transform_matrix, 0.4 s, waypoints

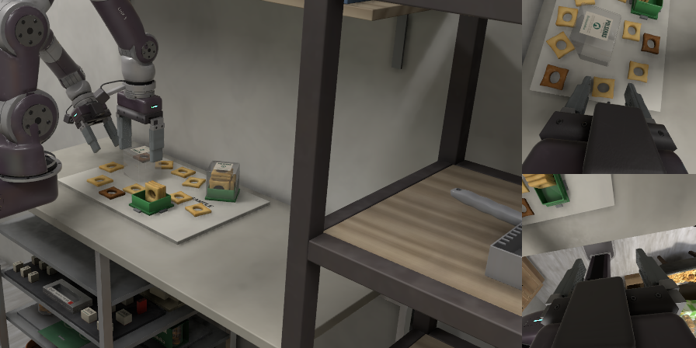R 334 -189 249, 0 0 -100, 0 -100 0, 94. L 560 248 83, 2 -66 -75, -100 -2 -1, 63. Base. Camera -571 -1322 796, 70 61 -38, 67 -74 5
right matrix: 1.000 0.000 -0.001 0.334 0.000 -1.000 -0.001 -0.189 -0.001 0.001 -1.000 0.249; gripper: 0.094
left matrix: 0.013 -1.000 0.022 0.560 -0.753 -0.024 -0.658 0.248 0.658 -0.008 -0.753 0.083; gripper: 0.063
base: 0.000 0.000 0.000

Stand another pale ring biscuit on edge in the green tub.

right matrix: 1.000 0.000 -0.001 0.333 0.000 -1.000 -0.001 -0.189 -0.001 0.001 -1.000 0.249
left matrix: 0.032 -0.999 0.030 0.566 -0.730 -0.044 -0.682 0.264 0.683 0.000 -0.731 0.059
